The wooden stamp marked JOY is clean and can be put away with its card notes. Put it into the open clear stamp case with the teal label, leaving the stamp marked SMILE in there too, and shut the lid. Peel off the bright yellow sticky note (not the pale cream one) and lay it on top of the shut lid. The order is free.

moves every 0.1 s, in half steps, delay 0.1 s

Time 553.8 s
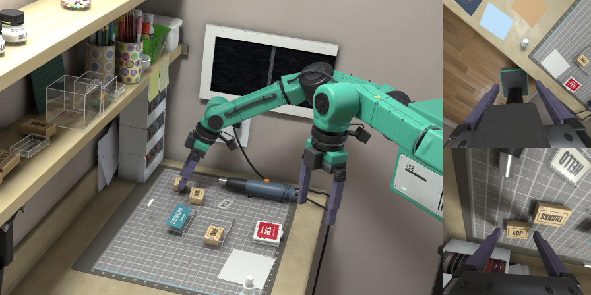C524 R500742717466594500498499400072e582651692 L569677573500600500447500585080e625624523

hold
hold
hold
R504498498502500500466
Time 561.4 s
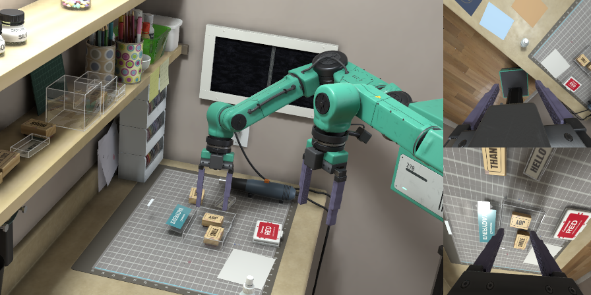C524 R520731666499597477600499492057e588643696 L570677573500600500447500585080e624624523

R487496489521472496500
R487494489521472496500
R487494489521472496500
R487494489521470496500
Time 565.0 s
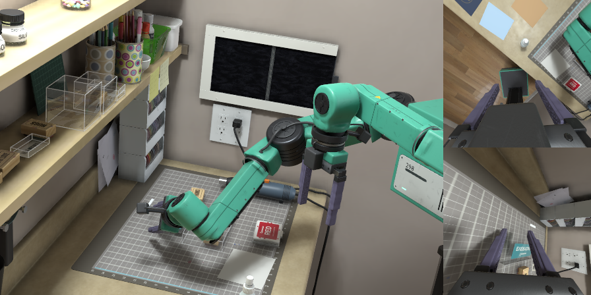C524 R486732647466557575508422562045e561670645 L570677573500600500447500585080e624624523

R496508516
R491514529
R488514537
R490504537498504504500
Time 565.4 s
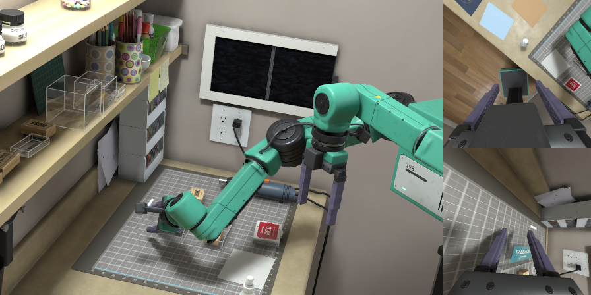C524 R484735652466557575508422562045e562671645 L569677573500600500447500585080e624624523

R497490530495510509500
R506476517490516515500
R515466506486522519500
R522466500486526519500
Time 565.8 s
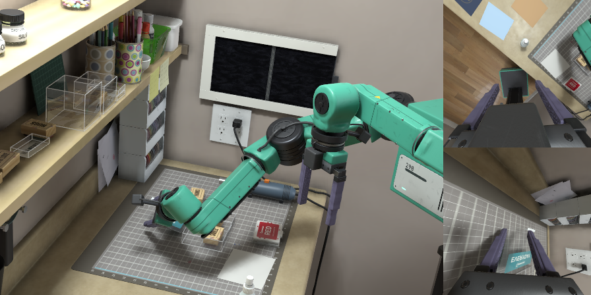C524 R483733657467558575518426565045e562670648 L569677574500600500447500585080e624624523

R526468499486528521500e496482518
R528472497486528521500e498482520
R529476495486528521500
R529478495486528521500
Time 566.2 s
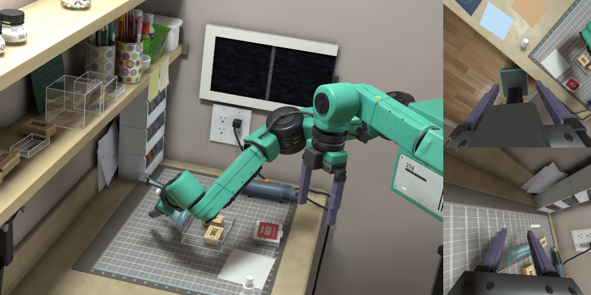C524 R488726657474562574544440566045e561666655 L569677573500600500447500585080e624624523

R531478493486528521500
R533480494486528521500
R533482492486528521500
R533484492484528518500
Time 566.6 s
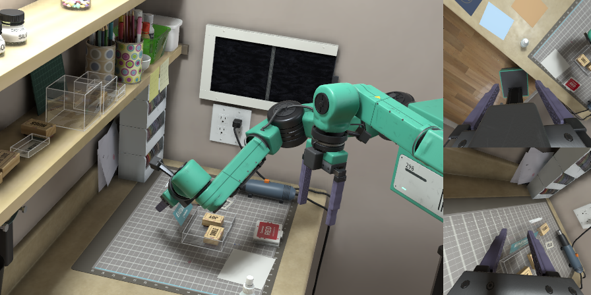C524 R494722655478567571566456561045e562664660 L569677573500600500447500585080e624624523

R531486491484528518500
R529490491486528521500
R527494489486528521500
R525494489486528521500
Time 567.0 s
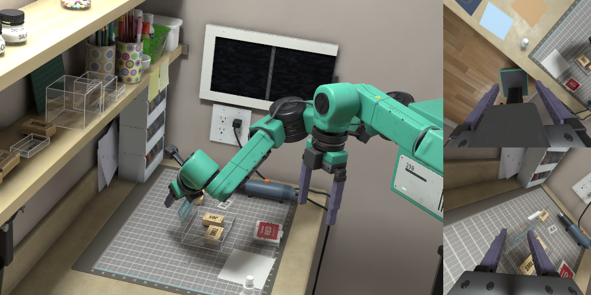C524 R500720653482572567583475549045e564664665 L570677573500600500447500585080e624624523

R525496489486528521500
R525494489486528521500
R525494489484526520500
R525496489484526520500
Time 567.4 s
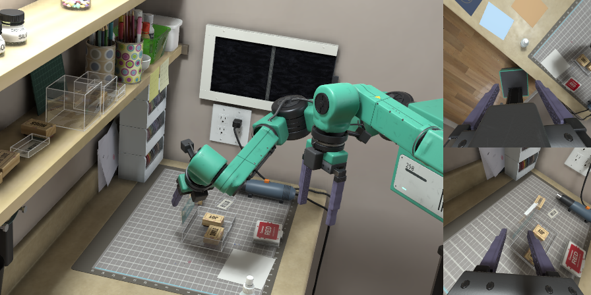C524 R504720651483576563594492534045e565663667 L569677573500600500447500585080e624624523

R527498491486528519500
R531502493486528519500
R533506496484528520500
R536510498486526519500
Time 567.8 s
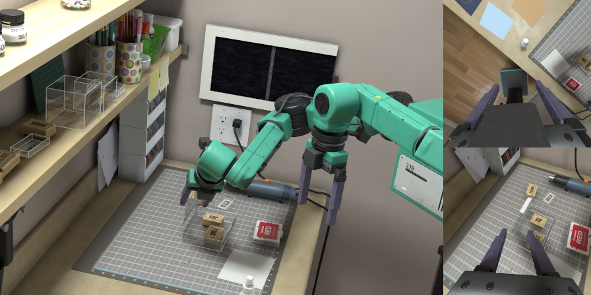C524 R511720649483581556599512512045e568663674 L569677573500600500447500585080e624624523

R538516498488524517500
R540524498490518513500
R541530496493512507500
R537534494496506504500
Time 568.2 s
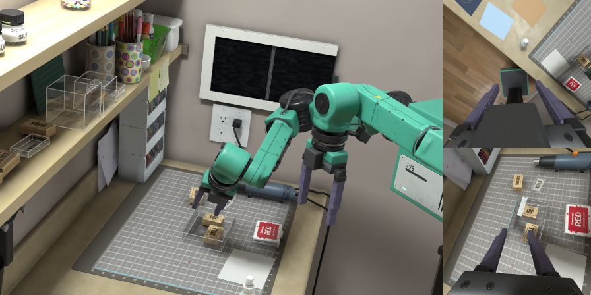C524 R519725648482583552597524495045e571662678 L570677574500600500447500585080e624624523

R531534493
R525532493
R523528491e497506494
R523520489
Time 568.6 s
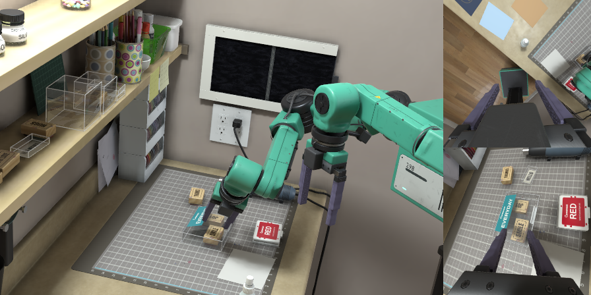C524 R524731647482584551597525493045e572664679 L570677573500600500447500585080e624624523

R525512489
R523508493
R519504496
hold
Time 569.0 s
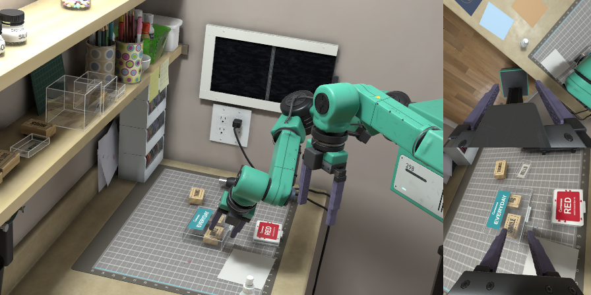C524 R529735645482584551597525493045e572665679 L570677573500600500447500585080e624624523

hold
hold
hold
R504498498
R504500498
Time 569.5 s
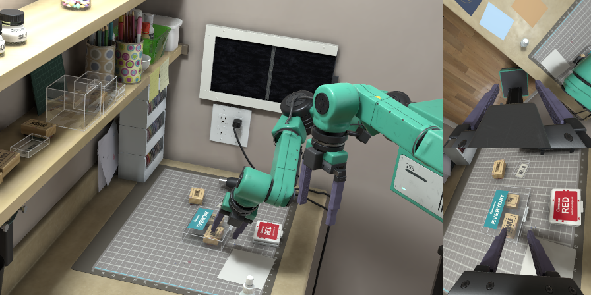C524 R530736645482584551597525493045e572665679 L569677573500600500447500585080e624624523

R502502500
R502506500
R502508498
R502508498
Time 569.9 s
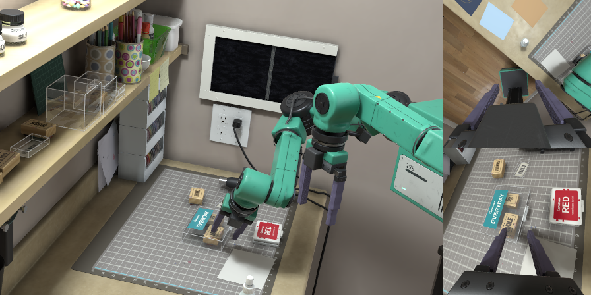C524 R530737645482584551597525493045e572665678 L570677573500600500447500585080e624624523

R502510500
R502512500
R502510500
R502498500500500500500
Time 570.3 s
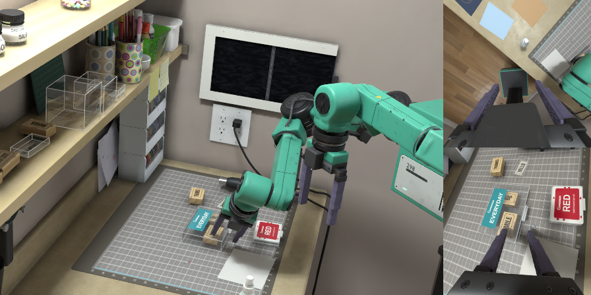C524 R530738645482584552596525493045e572666678 L570677573500600500447500585080e624624523

hold
hold
hold
hold
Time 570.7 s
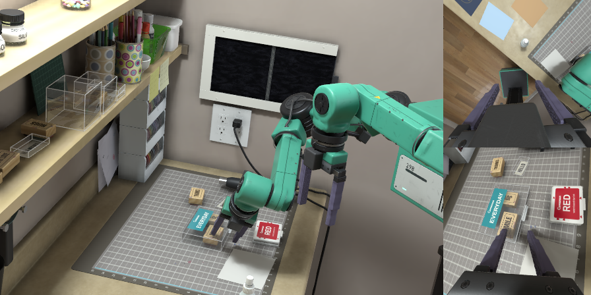C524 R530738645482584552596525493045e572666678 L569677573500600500447500585080e624625523

hold
R498484502
R492468503502500498500
R479450512508498499500
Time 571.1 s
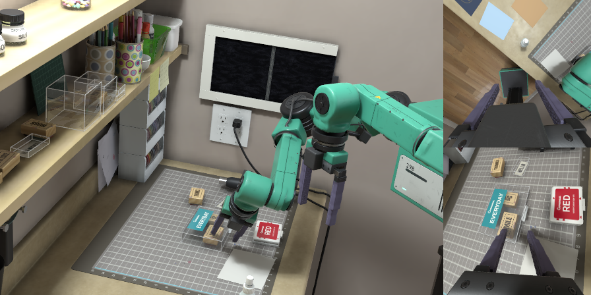C524 R530737645482584552597525493045e572665678 L569677573500600500447500585080e624624523

R464436518514498498500
R449434528523498496500
R440440536531496495500
R433444539535494496500e474498459
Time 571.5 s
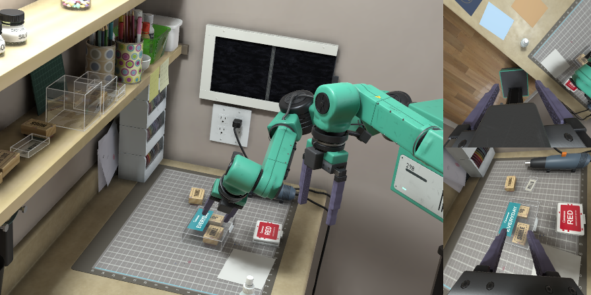C524 R522725649483578560597523497045e570664676 L570677574500600500447500585080e624624523

R431446539537494496500e471484454
R431442541537494496500e469474452
R431440541537494496500e473480451
R431440539537494496500
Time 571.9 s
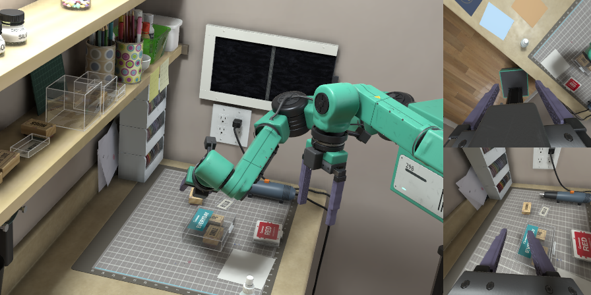C524 R506713658484561578598518506045e564661667 L569677573500600500447500585080e624624523

R435442537536492498500
R446442534536492498500
R458440532537492496503
R471440527537492496500
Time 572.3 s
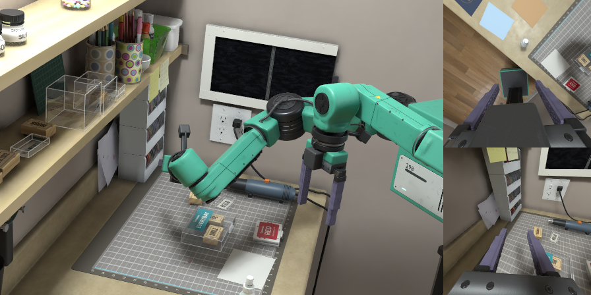C524 R492701666483539590598511513045e560660657 L569677573500600500447500585080e624624523

R479440524537492496500
R483440522537494496500
R485440523537494496500
R485440523537494496500
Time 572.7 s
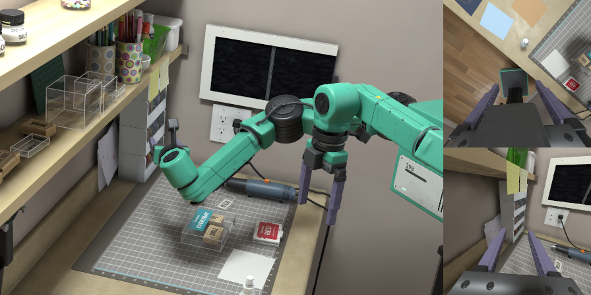C524 R486686673480511597598501520048e559659652 L570677573500600500447500585080e624624523

R485440523537494496503
R488444519535494496500
R490448517531494495500
R492460513525496497500
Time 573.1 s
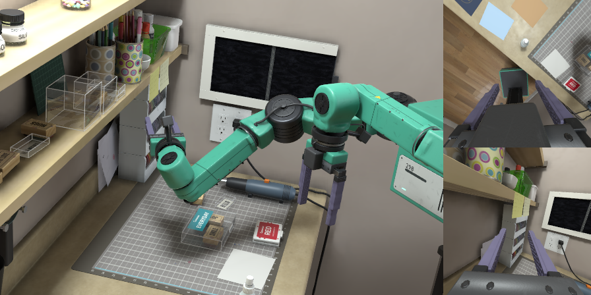C524 R483676677476489597597493523049e559659653 L569677573500600500447500585080e624624523

R497474510516498498500
R500486504508498499500
hold
hold
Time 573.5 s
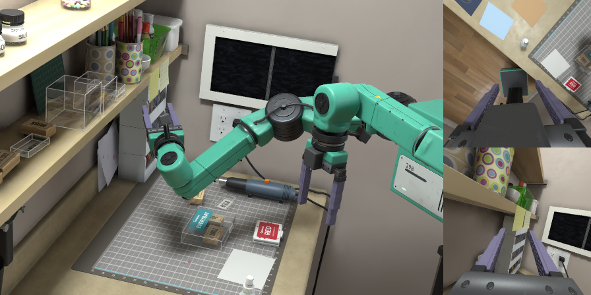C524 R481670679474477594596487524051e559659654 L569677573500600500447500585080e624624523

hold
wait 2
R506498501
hold
hold
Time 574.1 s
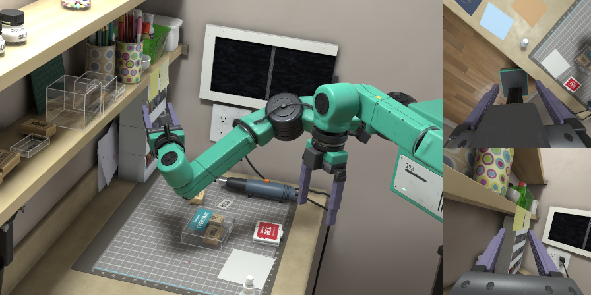C524 R481670679474477594596488524051e559659655 L569677573500600500447500585080e624624523

hold
R499496506500500500489
R496492514500500500482
R491490523
R487488531500500502489
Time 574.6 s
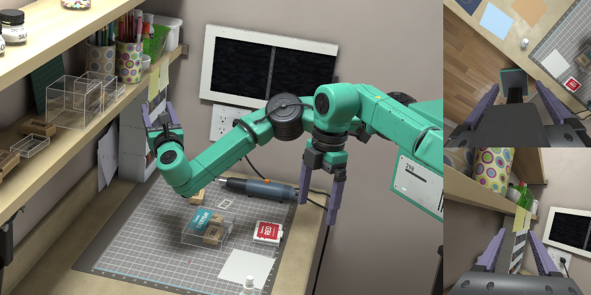C524 R480669682474478594596488524033e559659655 L569677573500600500447500585080e624624523

R486488535
R488488533
R493490529
R497490524
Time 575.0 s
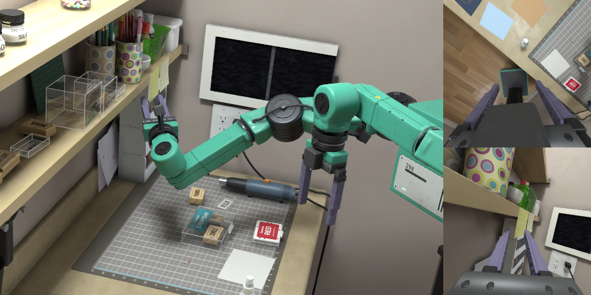C524 R476667689474477594596488524031e559659654 L569677574500600500447500585080e624624523

R500492518
R501494510
R502496504
hold
